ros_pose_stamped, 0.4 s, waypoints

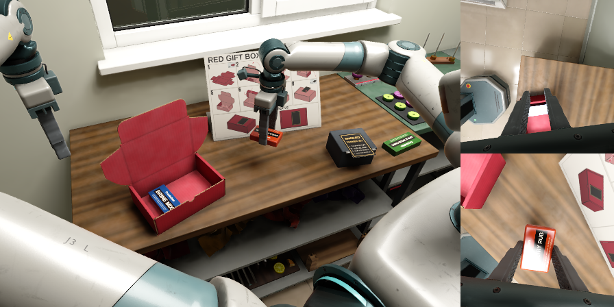R 625 -161 129, -1 0 -100, 51 -86 0, 58. L 654 383 313, 0 0 -100, 100 9 0, 30. Base. Camera 30 357 751, 63 -40 -67, -54 -84 0
right_pose: {position: {x: 0.6249, y: -0.1611, z: 0.1293}, orientation: {x: 0.965, y: 0.263, z: -0.003, w: 0.001}}
right_gripper: {position: 0.0577}
left_pose: {position: {x: 0.6536, y: 0.3834, z: 0.3129}, orientation: {x: 0.674, y: 0.739, z: 0.000, w: 0.001}}
left_gripper: {position: 0.0298}
base: {forward: 0.0000, left: 0.0000, turn_left: 0.000}

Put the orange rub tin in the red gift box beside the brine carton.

right_pose: {position: {x: 0.6425, y: 0.0173, z: 0.1282}, orientation: {x: 0.993, y: 0.118, z: 0.002, w: 0.001}}
right_gripper: {position: 0.0555}
left_pose: {position: {x: 0.6533, y: 0.3841, z: 0.3116}, orientation: {x: 0.674, y: 0.739, z: 0.000, w: 0.000}}
